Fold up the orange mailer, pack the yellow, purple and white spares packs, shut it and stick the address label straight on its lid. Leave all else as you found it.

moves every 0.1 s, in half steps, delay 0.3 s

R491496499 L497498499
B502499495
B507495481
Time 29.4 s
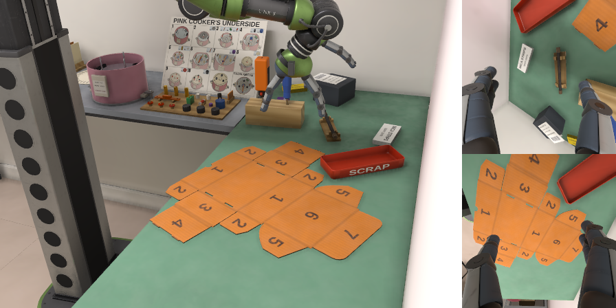C529 R531619529500600500597500475126t500425646i512574647m488574647e466534524 L563619590546588488415548522126t500575645i512426647m488426647e468566614

B513490463
B517485449
B520483441
L497498492 B521483440
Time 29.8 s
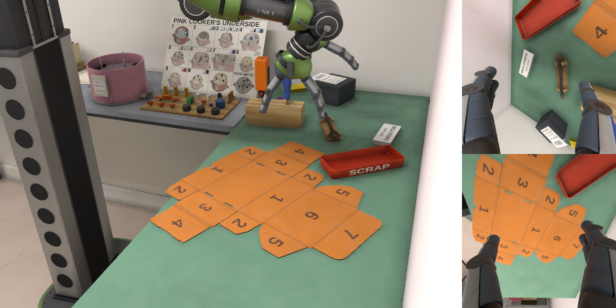C529 R529619519500600499595500470126t500425646i512574647m488574647e465533516 L566619577546588485416548526126t500575645i512426647m488426647e472566605

Re497504503 B519484445
B514488458
B508493475
hold
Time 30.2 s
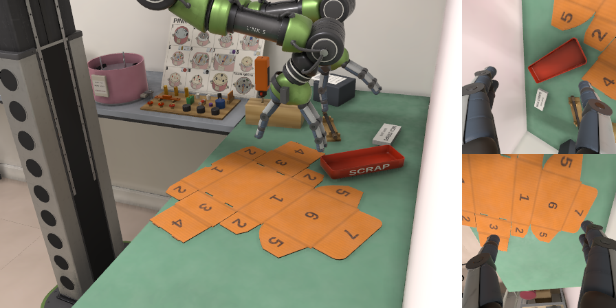C529 R523620480500600501588501453126t500425646i512574647m488574647e458533491 L569619531542588478422547541126t500575645i512426647m488426647e481566578

hold
hold
hold
hold
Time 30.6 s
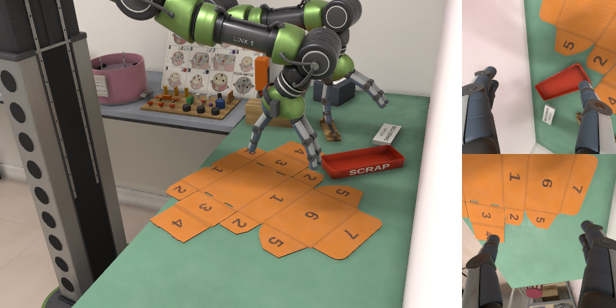C529 R519620472500600500586500450126t500425646i512574647m488574647e455534485 L567619522541588476424548544126t500575645i512426647m488426647e482566571

hold
hold
hold
hold
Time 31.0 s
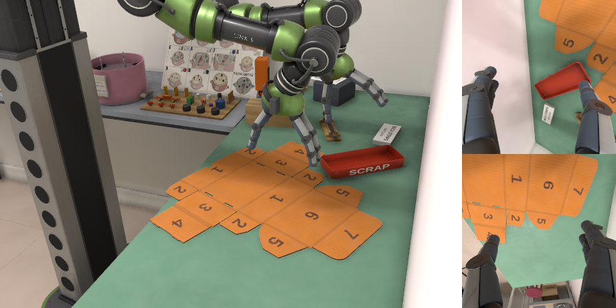C529 R519620472500600500586500450126t500425646i512574647m488574647e455534485 L568619522541588476424548544126t500575645i512426647m488426647e483566571

hold
hold
hold
hold
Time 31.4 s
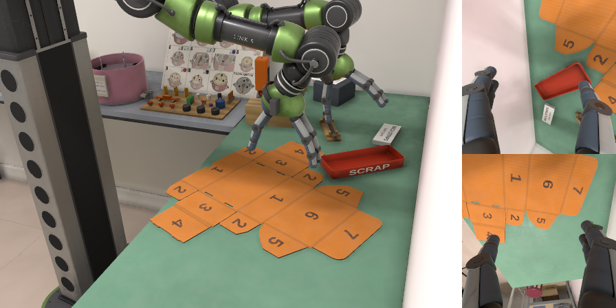C529 R519619472500600500586500450126t500425646i512574647m488574647e455534485 L567619522541588476424548544126t500575645i512426647m488426647e483566571

hold
hold
hold
hold
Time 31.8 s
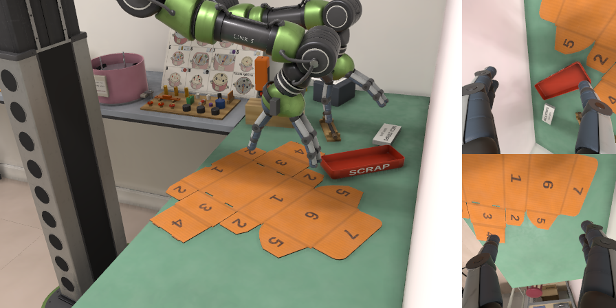C529 R519620472500600500586500450126t500425646i512574647m488574647e455534485 L567619522541588476424548544126t500575645i512426647m488426647e483566571

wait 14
R500510519502512493500 Lt500493500i500507500m500507500
R509524537504526488500 Lt500488500i500512500m500512500
R512540562504540482500 Lt500489500i500511500m500511500
R513548578504550477500 Lt500489500i500511500m500511500
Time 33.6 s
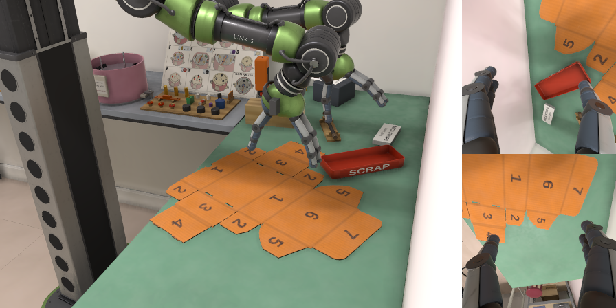C529 R520620473501600500586500448126t500425646i512574647m488574647e455535485 L567619522541588476424548544126t500573646i512428647m488428647e483566571

R505554596506558475500 Lt500489500i500511500m500511500
R493558615504568471500 Lt500489500i500511500m500511500
R473562627502578471500 Lt500489500i500511500m500511500
R451562630500586470500 Lt500489498i500511497m500511497
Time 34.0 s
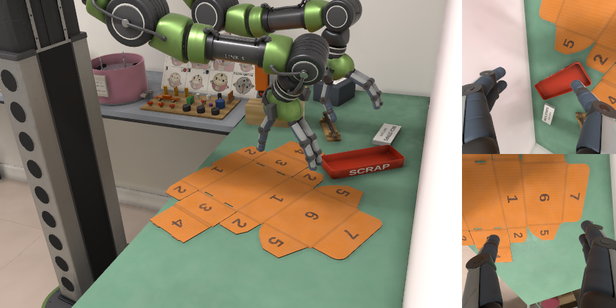C529 R523628485512599500568492427126t500425646i512574647m488574647e445554491 L567619522541588476424548544097t500558646i512443647m488443647e483566571

R430558617501590472500 L486500503499500498500t500489494i500511493m500511493
R408552593500592477500 L463506509495502493500t500488488i500512487m500512487
R393548558502594482500 L430516517491502488500t500488486i500512487m500512487
R385546516504596488500 L392528526488504483500t500494498i500503500m500503500
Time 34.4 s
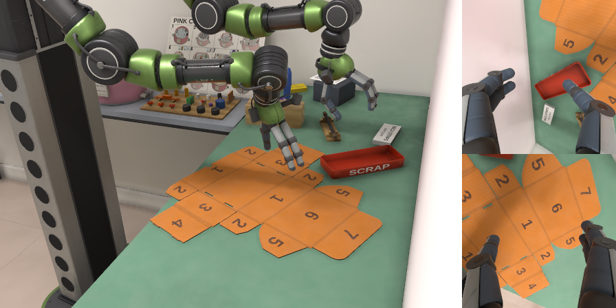C529 R517639505526596490525483405126t500425646i512574647m488574647e421577503 L567619522541588476424548544068t500544644i512458644m488458644e482566571

R387552481509594495500 L363536533487504481500t500500498i500500498m500500498
R398562458517592505500 L345542537487504481500t500499499i500500499m500500499
R419570457523584511500 L339542537489504483500t500488494i500509495m500509495
R449572476524568515500 L340544539491504486500t500501498i500500498m500500498
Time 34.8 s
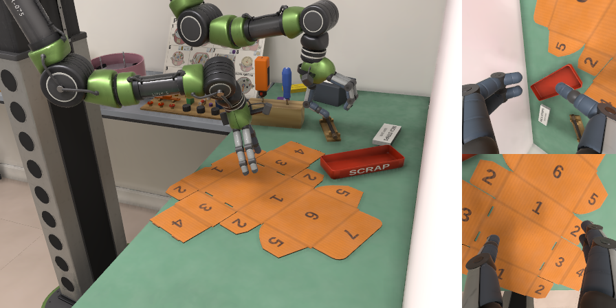C529 R499647511524594477470485406126t500425646i512574647m488574647e394588508 L552623526548582470429557542050t500534635i512466636m488466636e465580580

R474562499522548513500 L342546538494506489500t500500499i500500499m500500499
R490538508514526510500 L342550540495506493500t500503498i500499498m500499498
L344552539496506495500t500500498
L344554539
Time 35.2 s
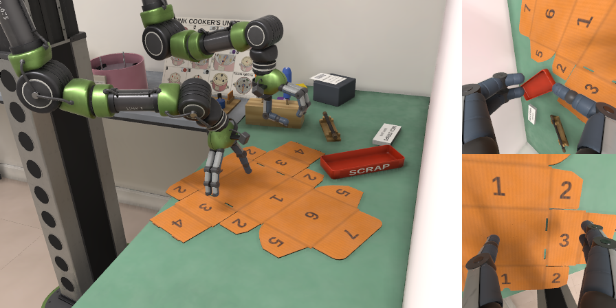C529 R488659506508598483434493425126t500425646i512574647m488574647e387590507 L525630532554576464436565541044t500531631i512470632m488470632e438590596

L343556537500504500500
L347562536503504501500
L353572536504506505500
L364584534507506508500
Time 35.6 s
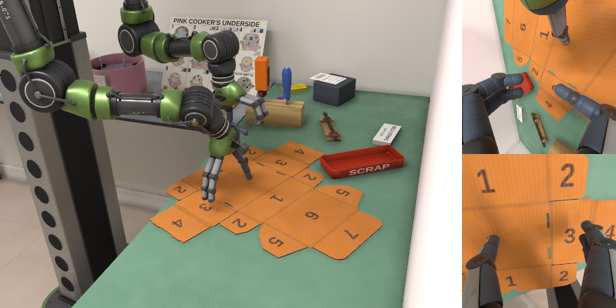C529 R488661507505599486431493428126t500425646i512574647m488574647e388589507 L503638537555574462438567541043t500531629i512470630m488470630e422590608

L383588530509506512500
L415586522509506514500
L448570515509504514500
L474544505
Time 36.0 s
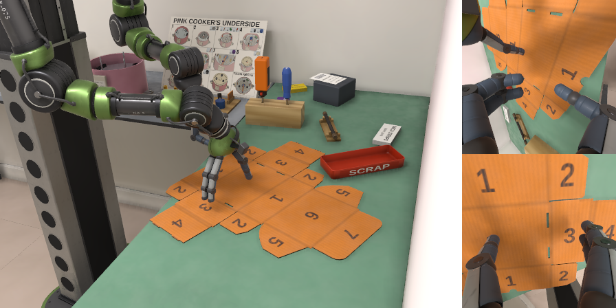C529 R488661507506599486431493428126t500425646i512574647m488574647e388589507 L476653544551578463437563546043t500531629i512470630m488470630e412586628

hold
hold
hold
hold
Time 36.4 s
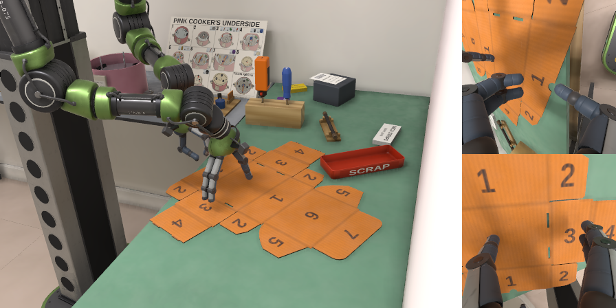C529 R488661507505599486431493428126t500425646i512574647m488574647e388589507 L469662545546582466435558549043t500531629i512470630m488470630e413586629

hold
hold
L498498501
hold
L496498501
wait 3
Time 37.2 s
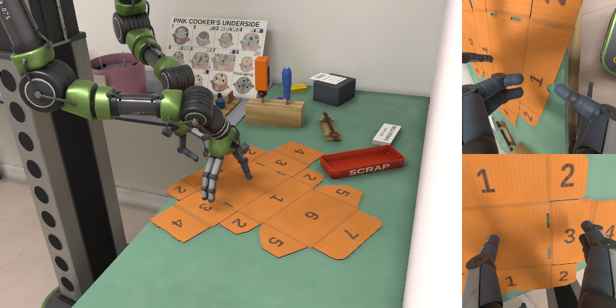C529 R488661507506599486431493428126t500425646i512574647m488574647e388589507 L469662546546582466434557549043t500531629i512470630m488470630e413586629

R499520498499500503500 L503512503500502500500
R503538497495502504500 L508524504
R503546497 L506522504
R502542499 L503514503
R497538499 L504516499
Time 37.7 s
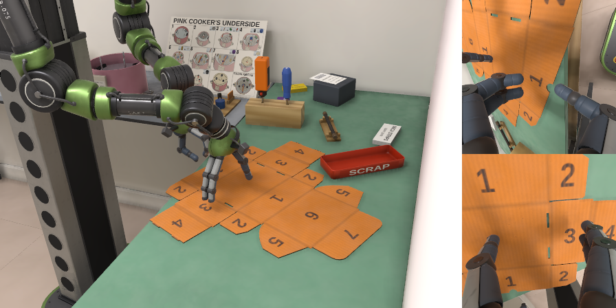C529 R488663507505599485431493428126t500425646i512574647m488574647e389589507 L470663546546582465435557550043t500531629i512470630m488470630e413586628

R494540500 L506524494
R491540503 L510522488
R489536506495500508500 L518514485
R490534508 L522506484
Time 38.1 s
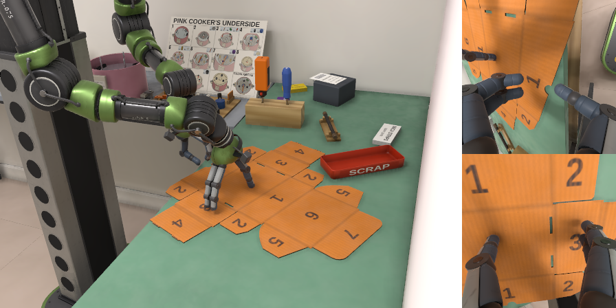C529 R489667507505599485431493428126t500425645i512574647m488574647e391589507 L470666546545582465435557550043t500531629i512470630m488470630e413586627

Rt500502501 L524504483
L519502487497500499500
Rt500502501 L516500490494500494500t500502502
L512496491490500489500
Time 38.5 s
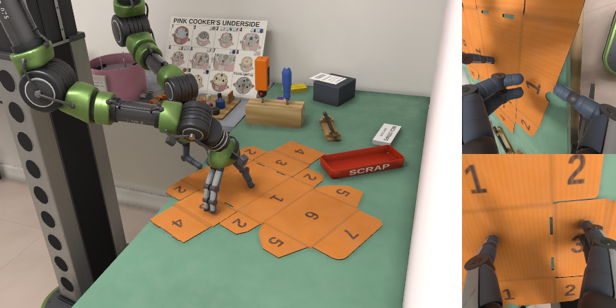C529 R489669507509599488430498429126t500424645i512574647m488574646e389589507 L472669543545582465435557550042t500530628i512470630m488470630e415588623

L511490494486500486500t500500503
L511486494486500486500t500499503
Rm500498501 L511486494486500486500
L511486494486500486500t500495501
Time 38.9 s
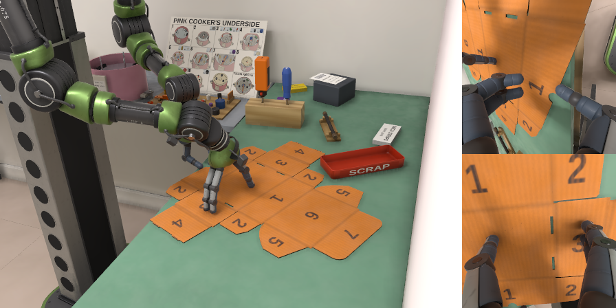C529 R489669507510599488429498429126t500424645i512574647m488575646e389589507 L473668543547580464436560549045t500533629i512470630m488470630e414587625

Rt500502502 L511484494484500486500t500493500
L511478494482500485500t500491498
Rt500503502m500497501 L512472491481500483500t500490498
Rt500504502 L516464486484500485500t500489497
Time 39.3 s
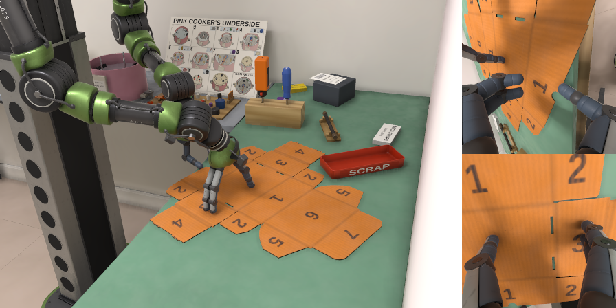C529 R489669507510599488430498429126t500424645i512574647m488575646e389589507 L473666543552574458441567545050t500537632i512470630m488470630e412586629

Rt500505502 L521460482t500488497
Rt500506502 L525458476494498494500t500488497
L527458475497498497500t500488497
Rt500507502 L522464490500498500500t500489498
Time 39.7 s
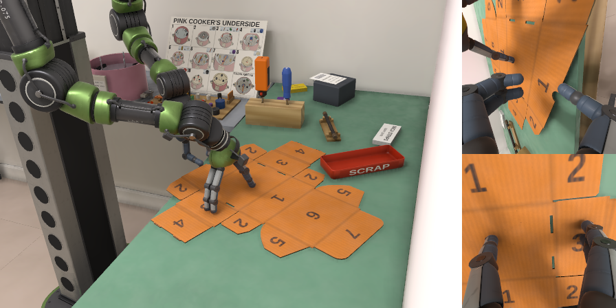C529 R489669507510599487429498429126t500422645i512574647m488574646e390589507 L473661543557567453446574540048t500536631i512470630m488470630e410584634

Rt500508503 L512476510503500503500
Rt500509503 L503500537506500506500t500499501
L498516552510500509500t500506501
Rt500510504 L501526549510498509500t500507501
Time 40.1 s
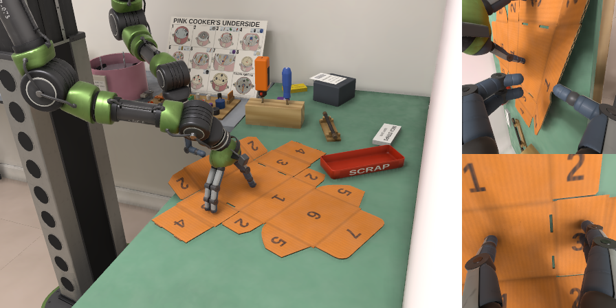C529 R489669507509599487429497429126t500422644i512574647m488574646e390589507 L476655541558567453446574539037t500525628i512470630m488470630e410584632

L504526539507498508500t500505501
Rt500511505m500497502 L504520524t500503501
Rm500496502
Rt500511505
